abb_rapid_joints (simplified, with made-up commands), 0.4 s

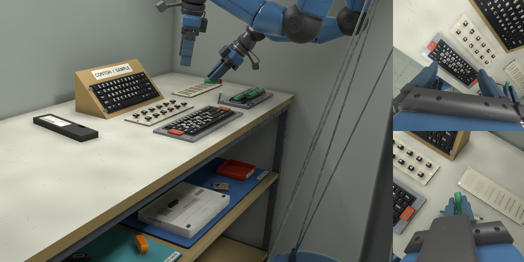R joints 6 -5 89 23 -52 -53, 527 -195 82, 58 25 -78, 56 -81 16, 17. L joints -11 9 103 1 -106 -143, 502 132 205, 12 -4 -99, 43 -90 9, 94. Torso joints 845. Base. Camera -15 1369 443, 33 -89 -32, -93 -37 7
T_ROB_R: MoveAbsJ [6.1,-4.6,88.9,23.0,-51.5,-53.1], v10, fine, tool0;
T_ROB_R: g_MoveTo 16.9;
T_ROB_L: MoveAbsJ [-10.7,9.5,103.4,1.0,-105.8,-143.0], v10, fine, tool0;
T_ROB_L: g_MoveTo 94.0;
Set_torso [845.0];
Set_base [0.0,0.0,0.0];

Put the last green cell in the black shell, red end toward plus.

T_ROB_R: MoveAbsJ [12.2,-10.3,95.2,31.2,-61.2,-78.0], v150, fine, tool0;
T_ROB_R: g_MoveTo 11.0;
Set_base [0.1,-0.1,0.0];
